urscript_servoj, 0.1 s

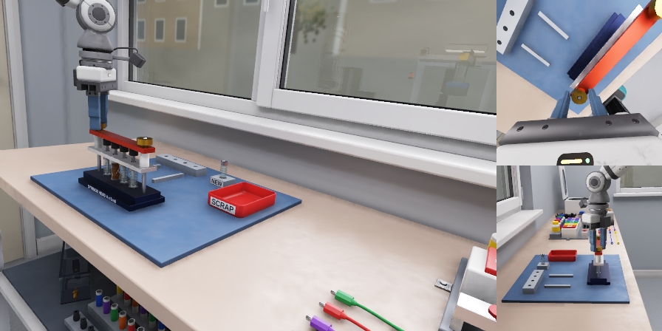R joints 20 9 119 0 53 -154, 451 -143 153, 1 0 -100, -73 -69 -1, 36. Torso joints 429. Base. Camera 69 -847 284, 78 57 -26, 61 -79 10
servoj([0.3535, 0.1484, 2.0688, 0.0086, 0.9164, -2.6847])
rq_move(172)
set_torso([0.429])
set_base([0.000, 0.000, 0.0000])

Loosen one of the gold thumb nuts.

servoj([0.3510, 0.1462, 2.0690, 0.0026, 0.9161, -2.1637])
set_base([0.000, 0.000, 0.0003])
